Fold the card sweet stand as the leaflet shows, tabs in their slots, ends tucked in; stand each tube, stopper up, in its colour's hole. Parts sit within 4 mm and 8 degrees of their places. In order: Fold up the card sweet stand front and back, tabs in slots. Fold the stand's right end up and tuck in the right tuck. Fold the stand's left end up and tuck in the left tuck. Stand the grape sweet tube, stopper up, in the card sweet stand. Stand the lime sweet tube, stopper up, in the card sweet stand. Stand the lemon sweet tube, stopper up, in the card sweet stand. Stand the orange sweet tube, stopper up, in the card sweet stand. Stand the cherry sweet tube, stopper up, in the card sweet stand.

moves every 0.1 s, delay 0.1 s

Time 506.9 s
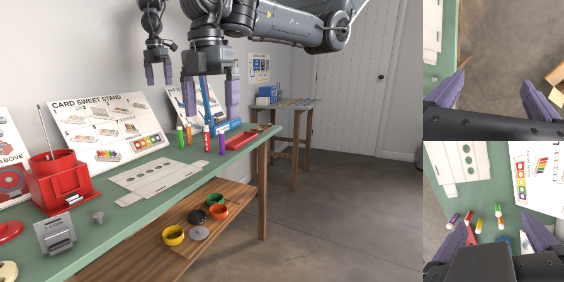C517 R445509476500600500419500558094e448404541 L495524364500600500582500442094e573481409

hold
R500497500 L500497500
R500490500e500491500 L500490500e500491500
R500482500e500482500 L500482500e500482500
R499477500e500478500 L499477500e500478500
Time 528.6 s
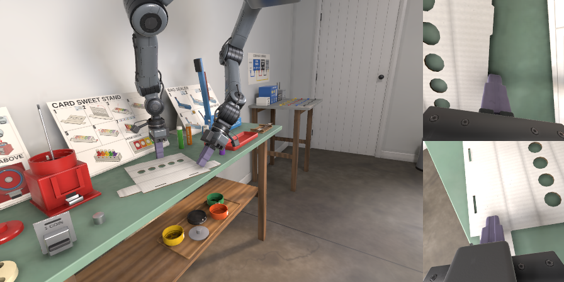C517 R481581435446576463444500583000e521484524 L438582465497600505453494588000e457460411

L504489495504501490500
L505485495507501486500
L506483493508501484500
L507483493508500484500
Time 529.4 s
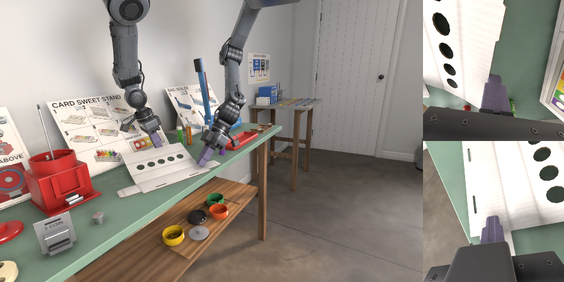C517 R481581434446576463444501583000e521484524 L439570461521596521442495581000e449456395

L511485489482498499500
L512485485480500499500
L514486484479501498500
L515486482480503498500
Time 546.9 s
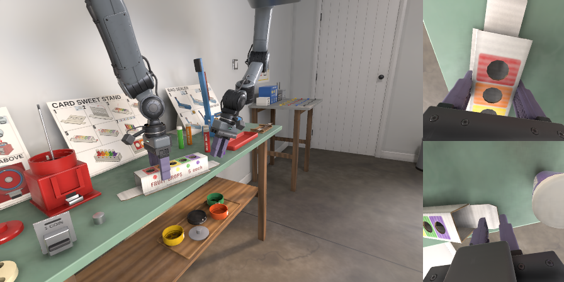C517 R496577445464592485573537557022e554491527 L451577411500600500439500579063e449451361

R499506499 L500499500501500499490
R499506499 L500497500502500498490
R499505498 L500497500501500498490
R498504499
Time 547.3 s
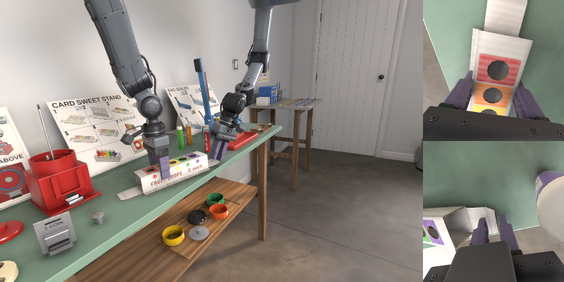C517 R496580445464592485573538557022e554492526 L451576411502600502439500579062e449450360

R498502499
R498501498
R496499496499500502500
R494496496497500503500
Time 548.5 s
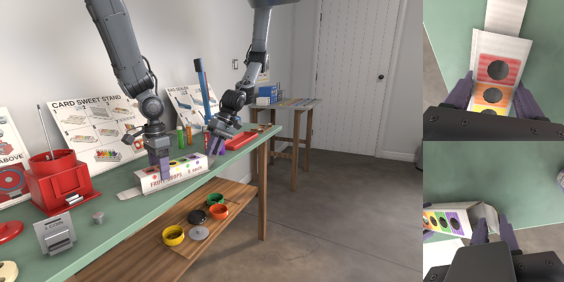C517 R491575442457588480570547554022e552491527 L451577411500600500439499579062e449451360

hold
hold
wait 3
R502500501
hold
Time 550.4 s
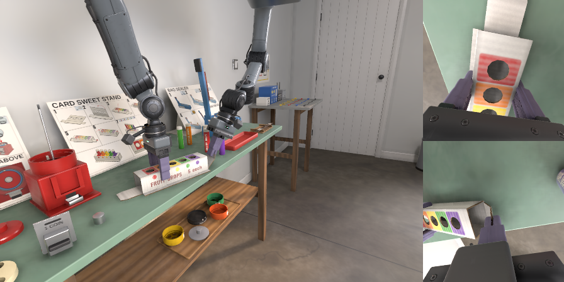C517 R491574442457588480570547554002e552491527 L451577411500600500439499579062e449451360

R502504501508500490500
R502504501510500487500
R502505501511500487500
R503507502511500487500
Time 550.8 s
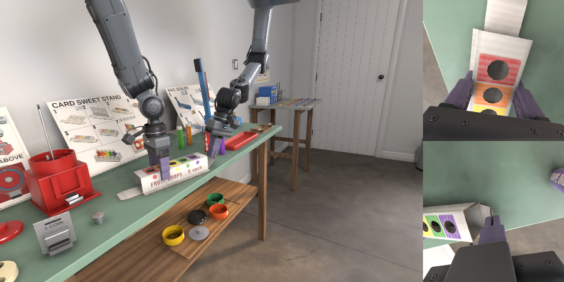C517 R492575442469595489575531558002e551493522 L451577411499600500439499579062e449451360

R502508502510501487500
R502508501511501487500
R501507501511500487500
R501508501510500487500
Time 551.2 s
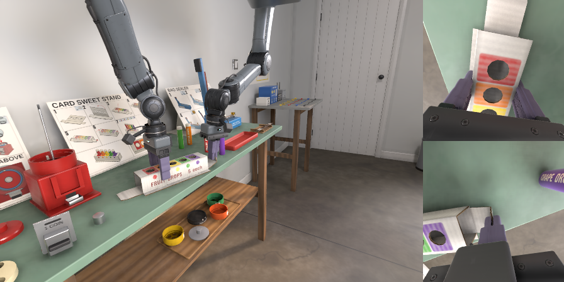C517 R493578443489599505579505561002e550495509 L451577411499600500439499579062e449451360

R501507500509500488500
R501506500508500490500
R501504500505500494500
R501502500502500497500
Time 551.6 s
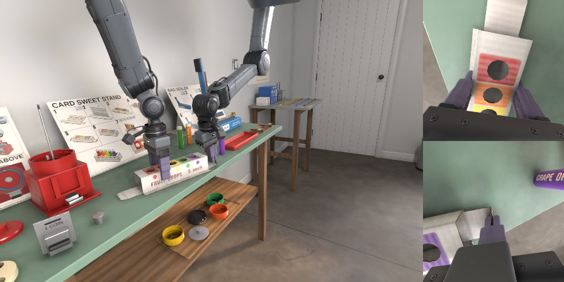C517 R493581443508598519578482560002e544494497 L451577411499600500439499579062e449451360

hold
hold
R501500500500500500518
hold
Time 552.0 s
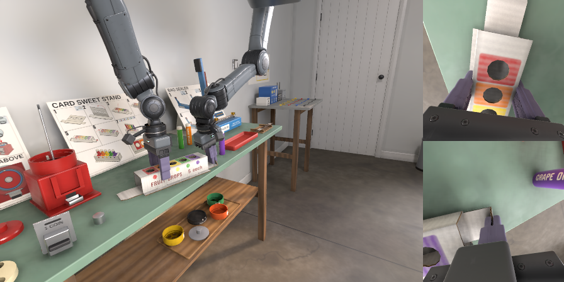C517 R493581443510597521577479560002e543494495 L451577411499600500439499579062e449451360

hold
hold
hold
hold
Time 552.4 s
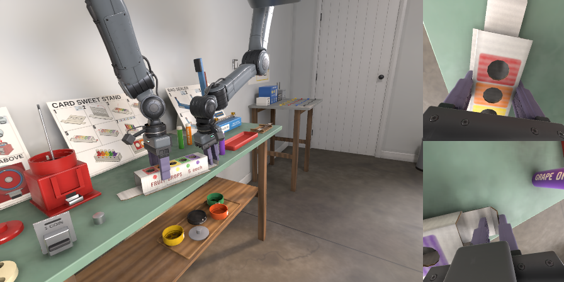C517 R493581443510597521577479560020e543494495 L451577411499600500439499579062e449451360

R500499500
R501491501498500502500
R503484503496500505500
R509486508496500506500
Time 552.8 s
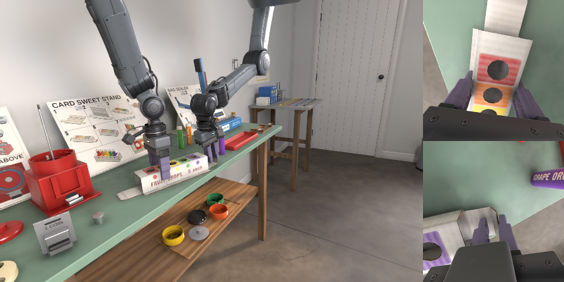C517 R493578443508598519578482561020e545494496 L451577411499600500439499579062e449451360

R515491511496501505500
R516500512496501504500
R513507510497500503500
R507513506
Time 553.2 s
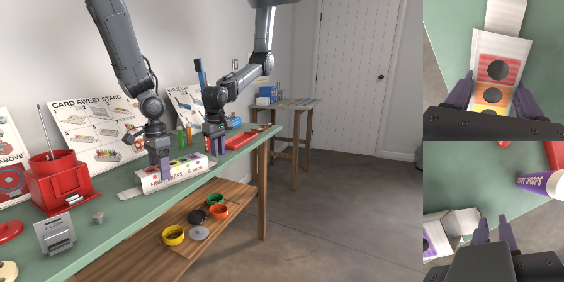C517 R499576448500599513579492561020e552495507 L451577411499600500439499579062e449451360

R502514502500500501500
R500509500
hold
hold
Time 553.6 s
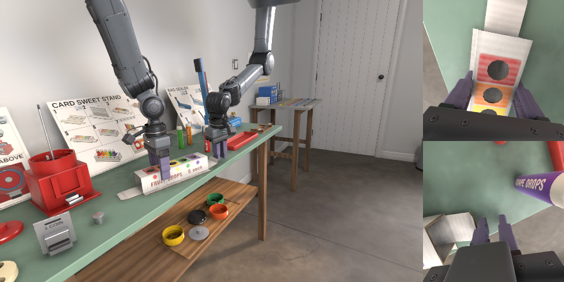C517 R500580449499599513579493561020e553495509 L451577411499600500439499579062e449451360

R501500500
R501500500
R500497500
R499494499
R497495497
R494497495
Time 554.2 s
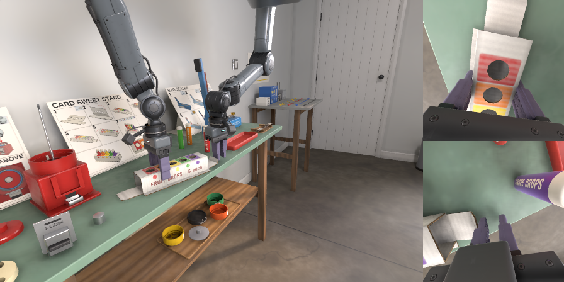C517 R500579448499599513579493561020e553495509 L451577411499600500439499579062e449451360

R493496495
R494492495
R493491495
R492491494
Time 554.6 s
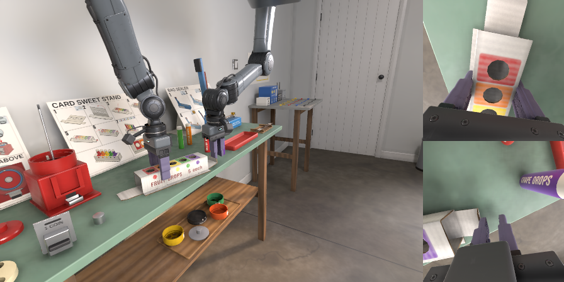C517 R497577446499599513579493561020e551495507 L451577411499600500439499579062e449451360

R491493493
R491495493
R492496493
R492497493
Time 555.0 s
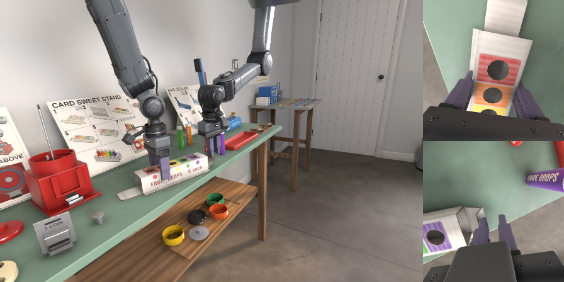C517 R494573444499599513579493561019e549495504 L451577411499600500439499579062e449451360

R492498494
R493498494
R494499495
R495500496
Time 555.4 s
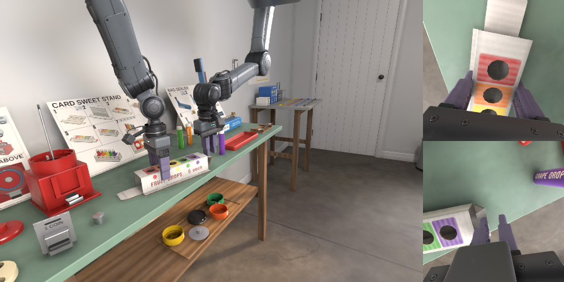C517 R491572441499599513579493561019e547495502 L451577411499600500439499579062e449451360

R496501497
R496502497
R498502498
R500501500
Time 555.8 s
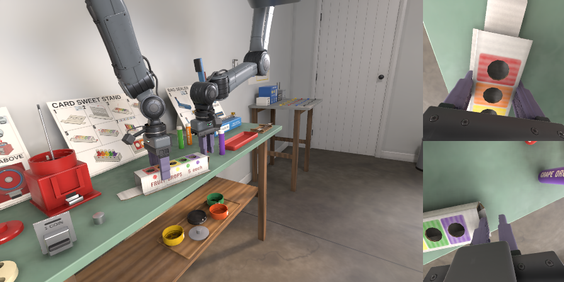C517 R488571439499599513579493561019e545494500 L451577411499600500439499579062e449451360

R500498500
R501495501
R502494502
R505496504
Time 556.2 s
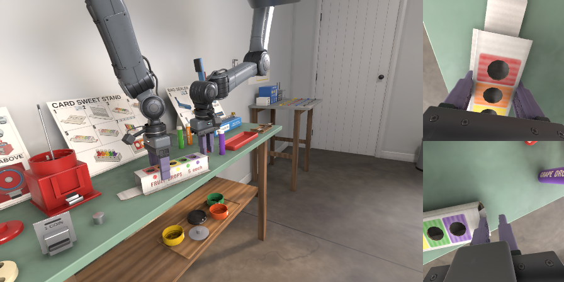C517 R488570439499599513579493561020e545494500 L451577411499600500439499579062e449451360

R507501506
R508505506
R506508504
R502509501
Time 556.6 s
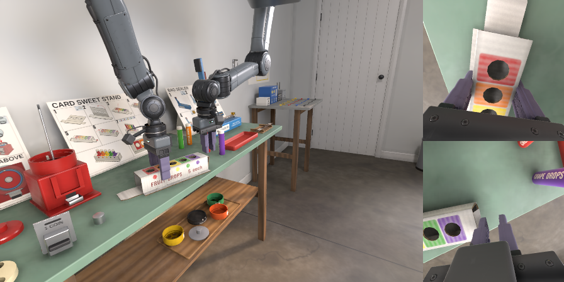C517 R490569441499599513579493561020e547495502 L451577411499600500439499579062e449451360

R497507497
R494504494
R493502494
R493501494
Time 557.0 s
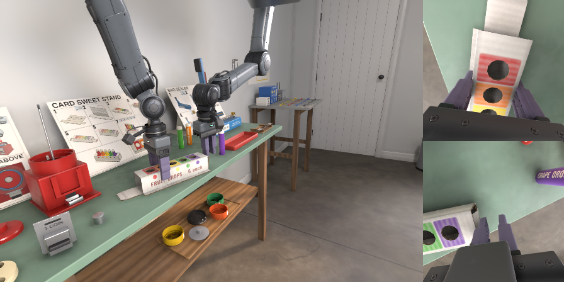C517 R490572440499599513579493561019e546494501 L451577411499600500439499579062e449451360

R495501496
R497500498
R502498502
R505494505
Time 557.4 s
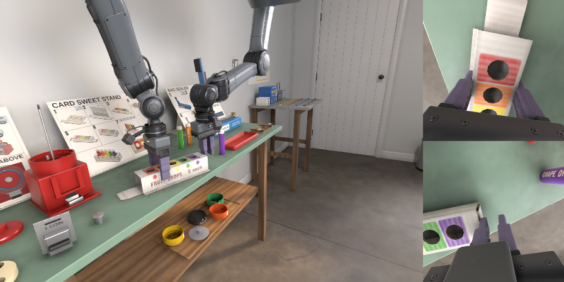C517 R489573439500599513579492561018e545494499 L451577411499600500439499579062e449451360

R505485505
R503479502
R502479501
R501484500
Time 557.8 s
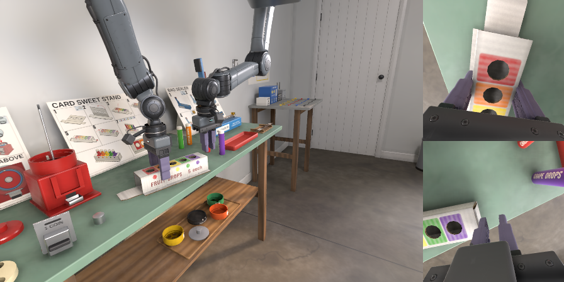C517 R490567441499599513579493561020e547495502 L451577411499600500439499579062e449451360

R501492500
hold
R500500501
hold
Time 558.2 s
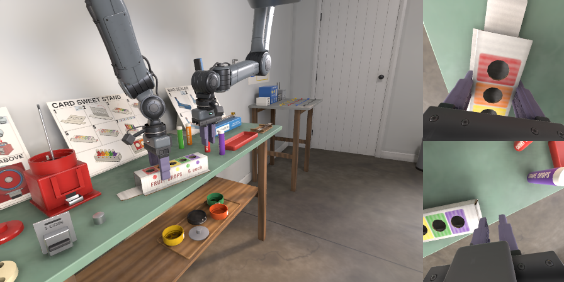C517 R490562441499599513579493561020e548495503 L451577411499600500439499579062e449451360

hold
hold
L501500500500500500500
hold
hold
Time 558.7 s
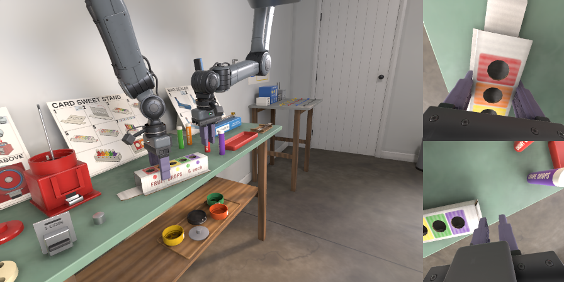C517 R490562441499599513579493561020e548495503 L452577411499600500439499579062e449451360

hold
hold
hold
R499500499500496501540 L500500500500500500516
R497500497500492501540 L500499500
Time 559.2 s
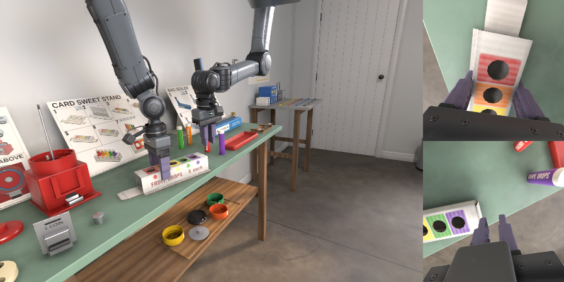C517 R490562441499599513579493561020e548495503 L452577411499600500439499579062e449451360

R495500497499488502540 L500491500
R493500496499485503540 L499480499500500499500
R492501496500483503540 L498471498500497499500
R492501494500482503540 L496468496499493498500
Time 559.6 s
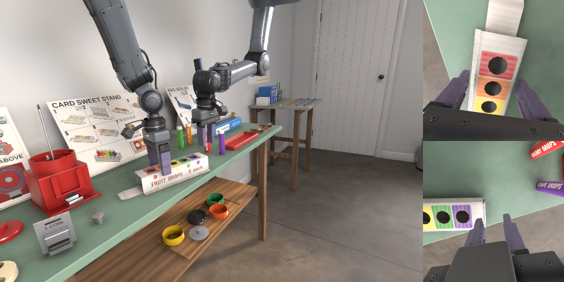C517 R488562439493599511565496576041e546494505 L452571411500600500438500579078e448448358

R493500494499482503530 L494479494499489496500
R493500495499482503500 L491493493500485496500
R493500495499482503500 L491500491499483495500
R492500494499482503500 L491501491499483495500
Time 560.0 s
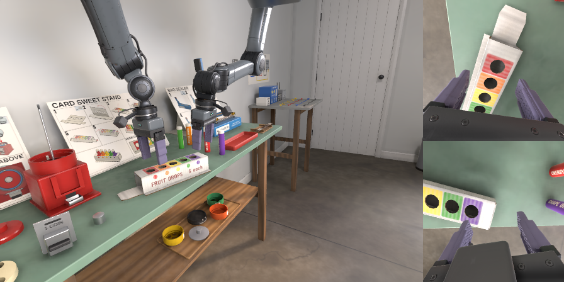C517 R485562437485599508542499591078e542494507 L448563408505600500425504566078e448444353

R492500495499481503500 L490501492500483495500e501498496
R493501495499482503500 L490500491500483495500
R493500494499482503500 L490500491499482495500
R493500494500482503500 L490500492499482495500
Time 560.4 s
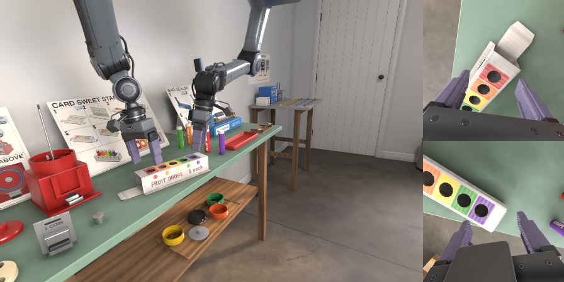C517 R481563435479598501515502599078e539493509 L444563404513599502411511543078e449443351

R493500494500482504500 L490500492499483496500
R493500494499482504500 L490500492500483496500
R493500494499482503500 L491500492500483495500
R493500494499482503500e487495505 L490500491499483495500
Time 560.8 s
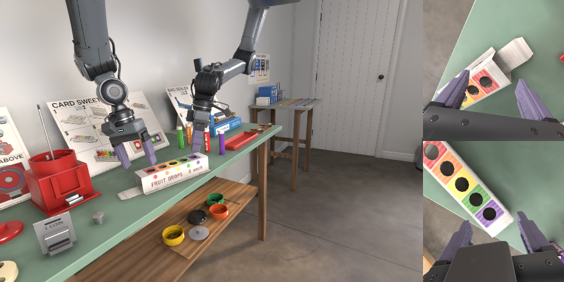C517 R478563432474597495486502599078e534491512 L439563401519598505403518518078e450444349

R493500494499482503500e485495506 L489500492499483495500
R493500495499482503500e486495505 L489500493500483496500
R494500494499482503500 L491500492500483496500
R495501494500482503500 L491500492499483495500
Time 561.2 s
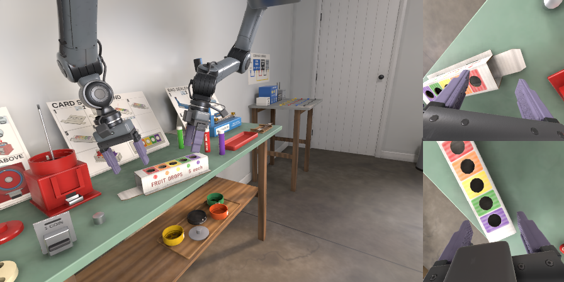C517 R475562429472595486460502591078e528489515 L435563397524597510403525492078e451445348

R494507495500484503500 L490500492499483495500
R495513496499486502500 L489500493500483496500
R497521497499492501500 L490500491500483495500
R499526498 L490500492499483495500
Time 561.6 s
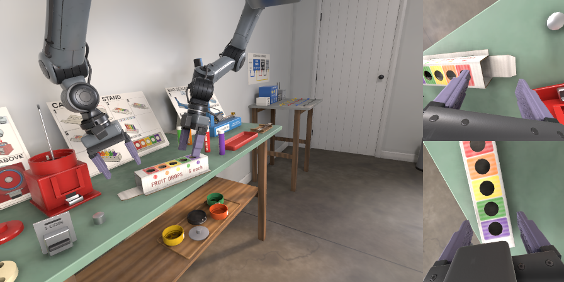C517 R473567427473594479440500580078e522487516 L430563394528595516411531467078e452446348

R501525499500499500500 L489501493499484496500
R501520500 L490502494500485496500
R500511501 L493507495500489497500
L496511497500493498500
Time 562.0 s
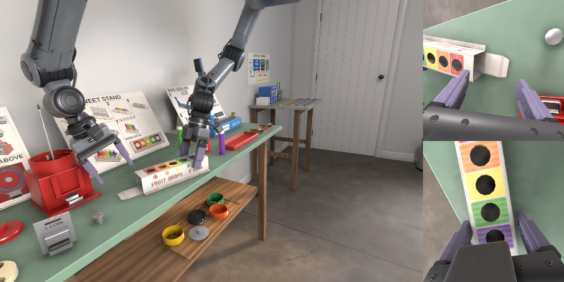C517 R473577427473594479439500579078e521487513 L426564391530593522424537447078e452448349

L498508499500496499500
R500500500 L499503500
hold
hold
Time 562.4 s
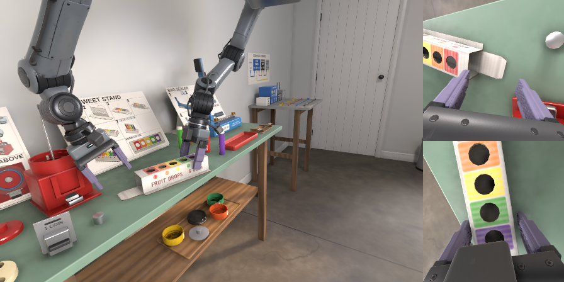C517 R472577427473594479439500579078e521487512 L425567390530593523427538443078e453450351

hold
hold
R500500499
hold
R500500499
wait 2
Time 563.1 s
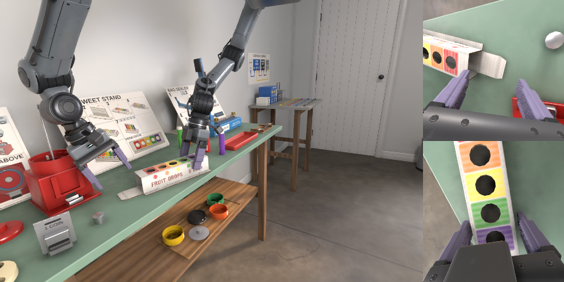C517 R472577427473594479439500579078e521487512 L425567390530593523427538443078e453450351

hold
R500500501500501500460 L500505500500500500460
R501500501500501500460 L500510501500501500460
R501500501500500500460 L501513501500501500460
L500513501500500500460
